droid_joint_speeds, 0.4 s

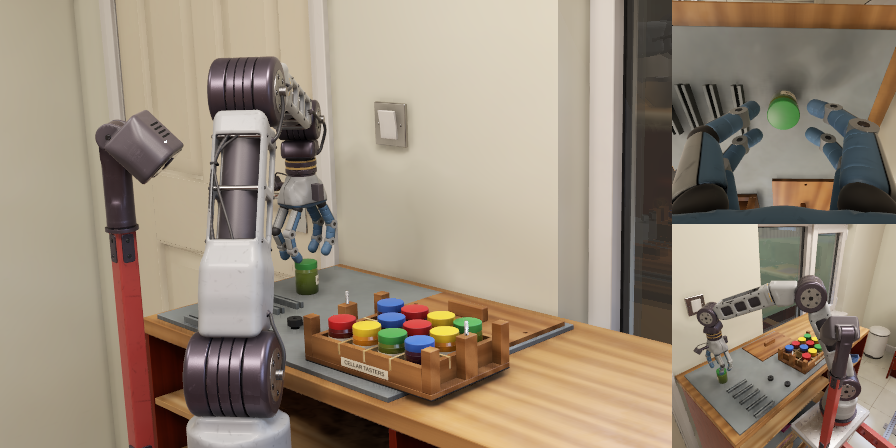R joints -45 19 91 0 70 36, 705 381 92, 0 0 -100, 99 14 0, 52, tips 18 -34 147, 18 34 146, -18 34 146, -18 -35 146. Torso joints 246. Base. Camera -418 -1314 601, 56 80 -22, 81 -59 -5

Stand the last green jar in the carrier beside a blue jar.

[0.00, 0.03, 0.06, 0.00, -0.09, 0.00, 0.67, 0.000, 0.013, 0.000, 0.000, -0.013, 0.000, 0.000, -0.014, 0.000, 0.000, 0.011, 0.000, 0.000, 0.000, 0.000, 0.000]
